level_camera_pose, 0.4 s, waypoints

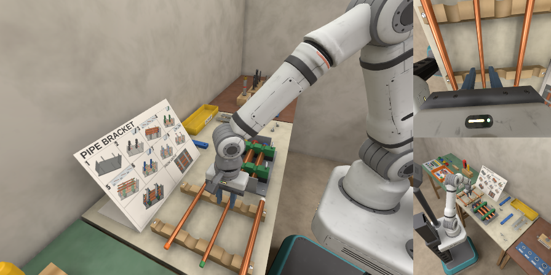R 41 478 377, -1 100 0, -90 -1 43, 30. Base. Camera 558, -2 54 84, 100 4 0
R510620344499600500410499543030 B500500500

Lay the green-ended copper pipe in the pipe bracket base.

R506627336499600500410499543030
